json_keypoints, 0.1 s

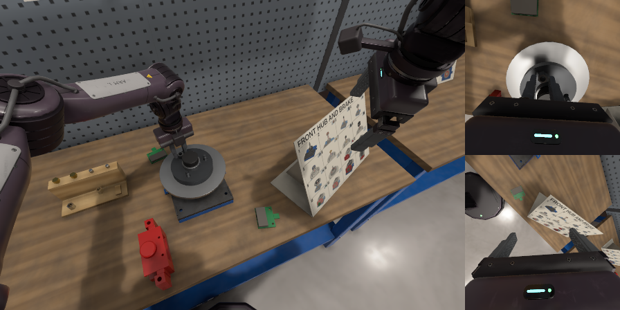R 444 -235 454, 29 0 -96, 94 -19 28, 110. L 620 181 144, 0 0 -100, 54 -84 0, 25. Base. Head 0 50. Camera 133 -1 721, 63 0 -77, 0 -100 0
{"right": {"points": [408.9, -234.9, 568.8, 382.6, -222.5, 435.5, 504.7, -247.5, 472.5]}, "left": {"points": [619.7, 181.8, 264.1, 632.2, 162.4, 144.2, 607.8, 200.4, 144.0]}, "base": [0.0, 0.0, 0.000], "head": [-0.001, 0.879]}

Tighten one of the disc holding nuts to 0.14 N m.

{"left": {"points": [619.6, 181.7, 267.3, 638.2, 168.4, 147.3, 601.6, 194.8, 147.2]}}
